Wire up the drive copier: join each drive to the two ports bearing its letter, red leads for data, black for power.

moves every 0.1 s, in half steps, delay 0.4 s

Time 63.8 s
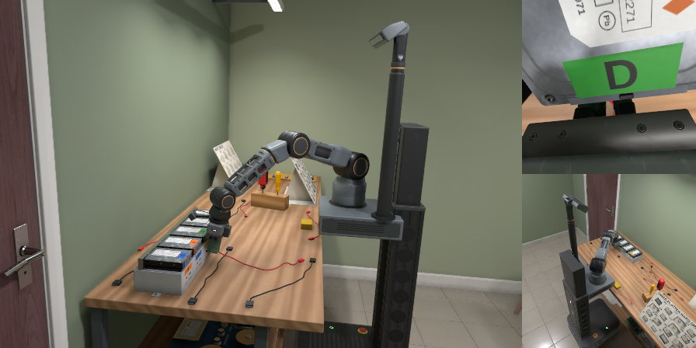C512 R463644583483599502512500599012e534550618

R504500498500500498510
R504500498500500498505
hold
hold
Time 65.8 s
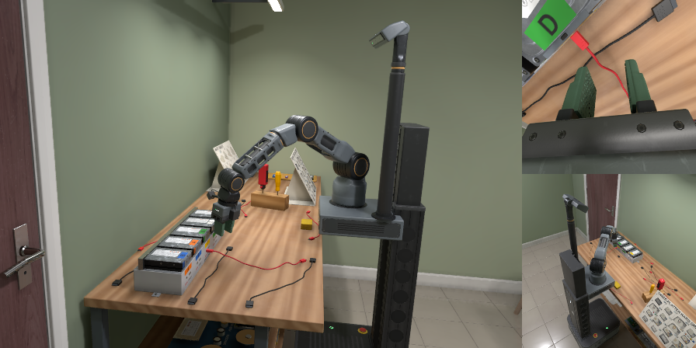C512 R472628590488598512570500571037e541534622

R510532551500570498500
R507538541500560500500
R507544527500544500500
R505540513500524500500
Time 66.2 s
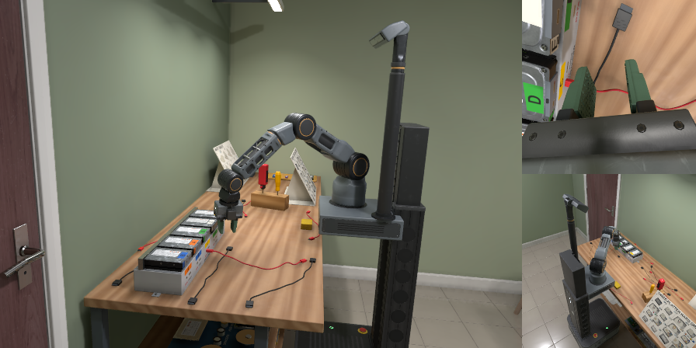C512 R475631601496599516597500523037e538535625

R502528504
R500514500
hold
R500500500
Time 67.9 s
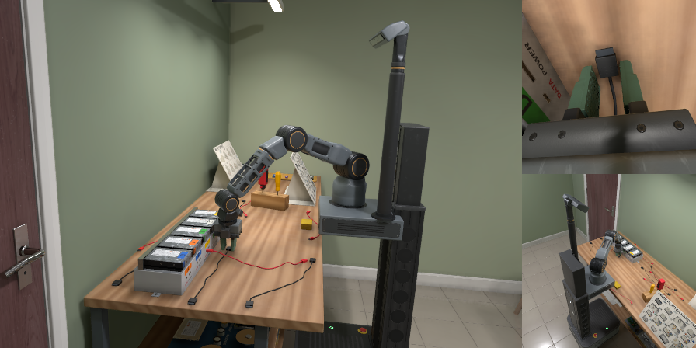C512 R475652607503599517598500483027e532547625

hold
hold
hold
hold
hold
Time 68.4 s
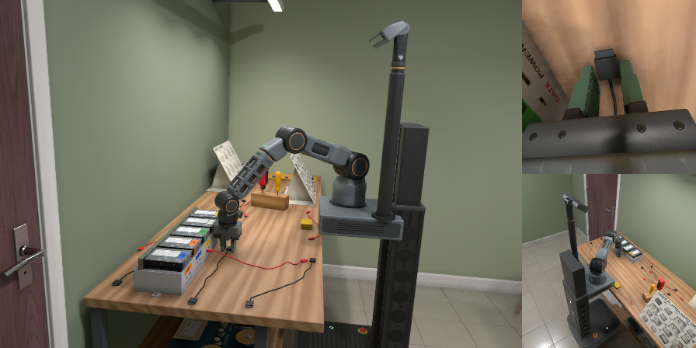C512 R475652607503599516598500483027e532547625

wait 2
R502492504
R507480511
R519472530
R534474552
R555478569
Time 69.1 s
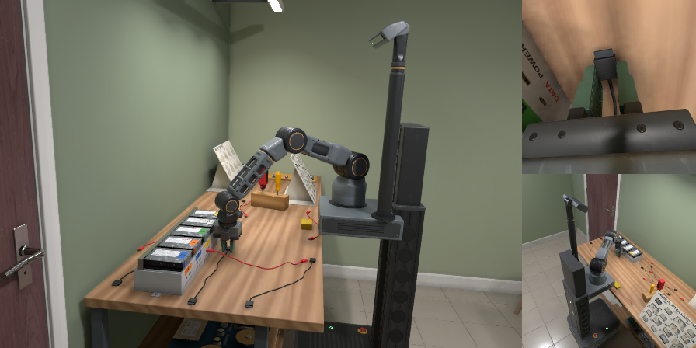C512 R475652607503599517598500483020e532547625

R570482576
R582486574
R587488568502498498500
R590490561502488498500
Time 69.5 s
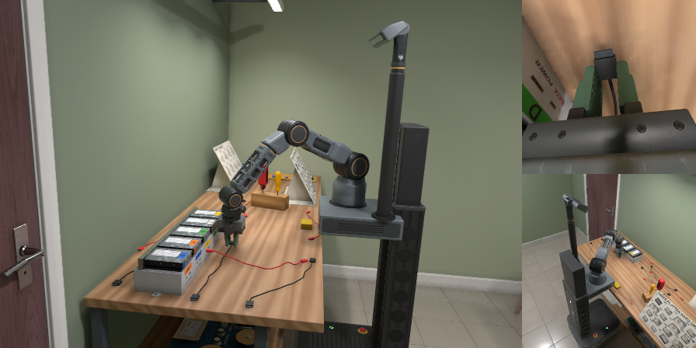C512 R481647615503599516598500483020e535536630

R593492553500476500500
R598492537500466500500
R601488517500458498500
R593488482500452498500
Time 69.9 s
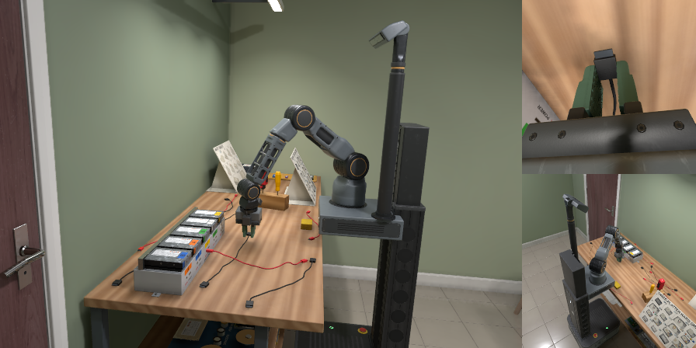C512 R499644631503599517599500485020e543523638

R578488452500448498500
R540488428500446498500
R500488413500444498500
R459492415500444500500
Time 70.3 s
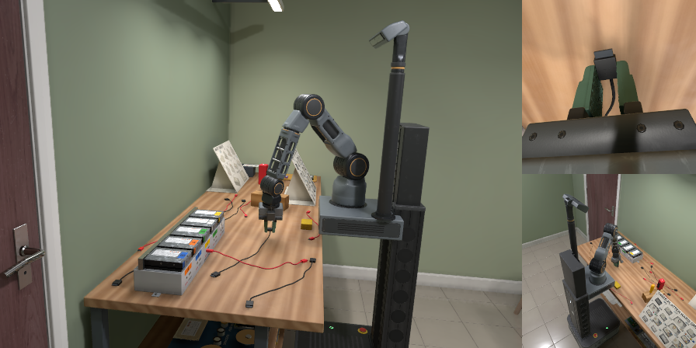C512 R520642637498599517599500513020e553513638

R436496424500442500500
R421496433498442500500
R414494438498444500500
R414494440500446500500
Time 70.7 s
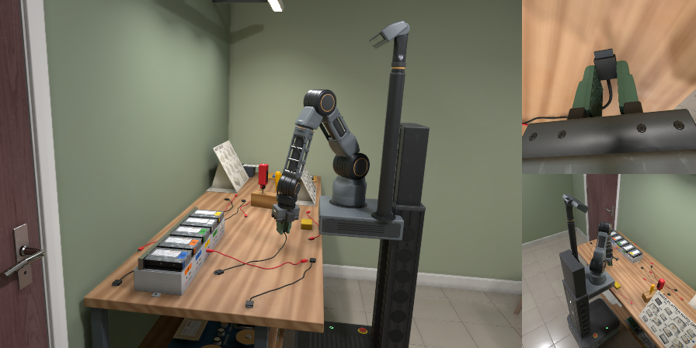C512 R526639621492598515586499552020e558513630

R412494440500448500500
R412492440500452500500
R410492441500456500500
R407502447500464502500
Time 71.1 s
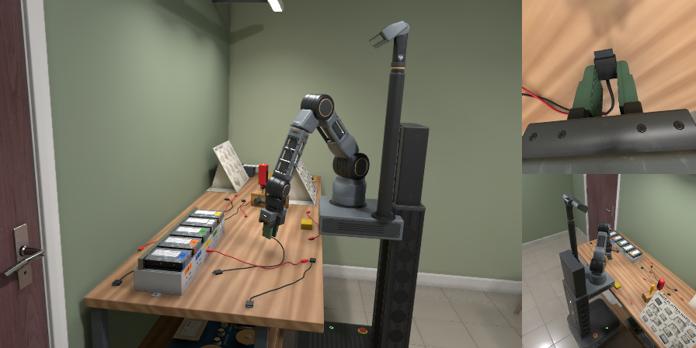C512 R509638606487599510556499583020e553518626

R406514455500474502500
R420530477500486500500
R438540497
R455530505
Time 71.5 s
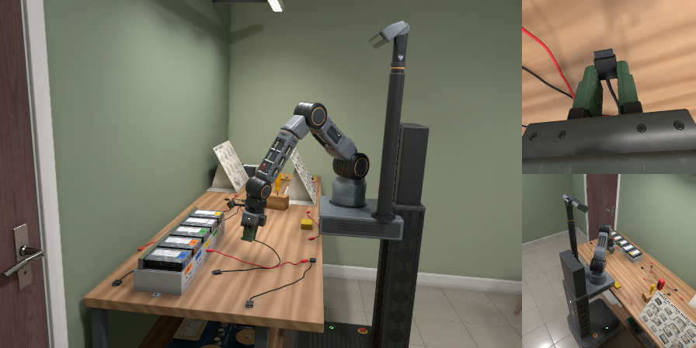C512 R489637593484599505524499597020e545528622

R469512505
R483502504
R494500503
hold
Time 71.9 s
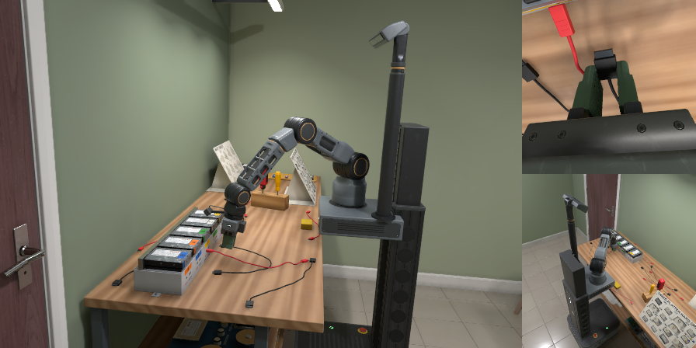C512 R473643589484599504515498599020e537541620

hold
hold
R496500502498496502500
R490500503496494502500
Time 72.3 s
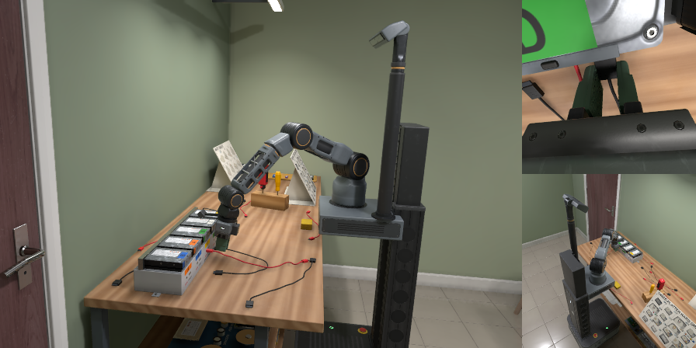C512 R470644589484599504516499599020e536543620

R487500505498496500500
R488500503500498500500
R488500501
R488500501
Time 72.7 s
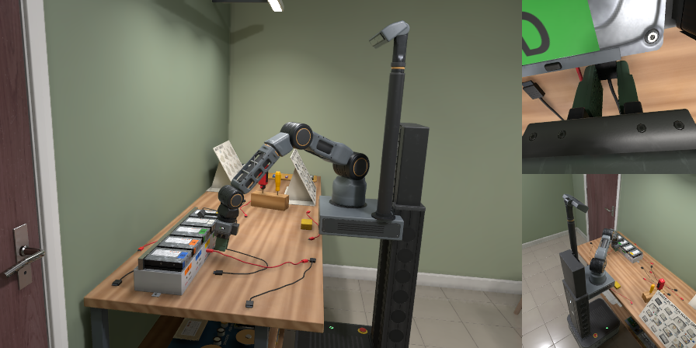C512 R469644589483599502513500599020e536543621

R490500503
R490500503
R488500501
R486500502
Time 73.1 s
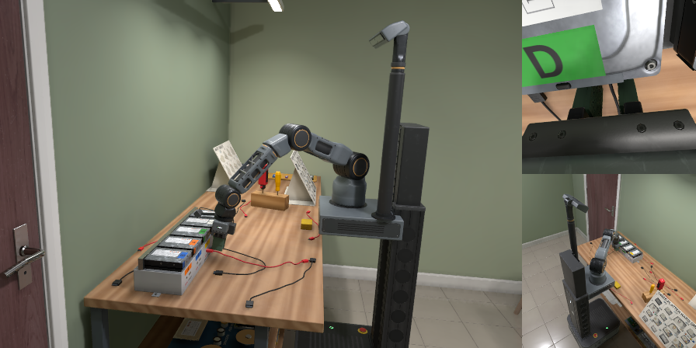C512 R466644590483599502512500599020e535545621

hold
hold
hold
R492500501
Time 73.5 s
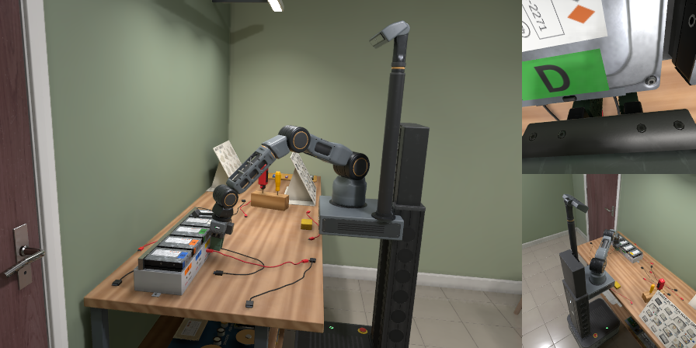C512 R464644590484599502512500599020e534546622

R490500501
hold
hold
R494500501
R498500500
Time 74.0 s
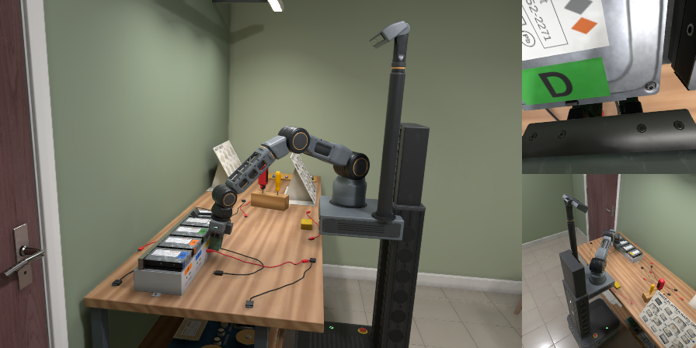C512 R464644590484599502513500599020e534547622

R502500500
R504500500
R504500500
hold
hold
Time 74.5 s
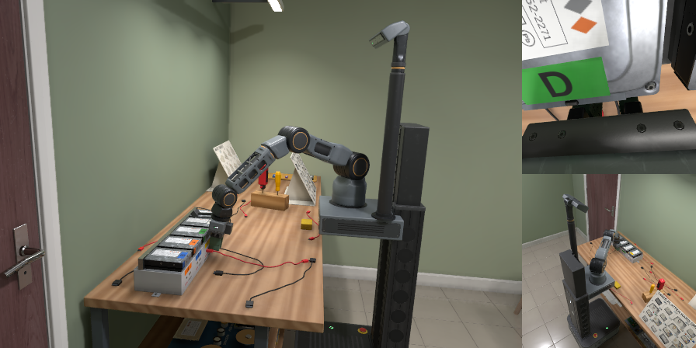C512 R464644590483599502512500599020e534546622

R504500500500500500510
R504500500500500500505
R504500498500500498500
hold
R502498502
hold
R502492500
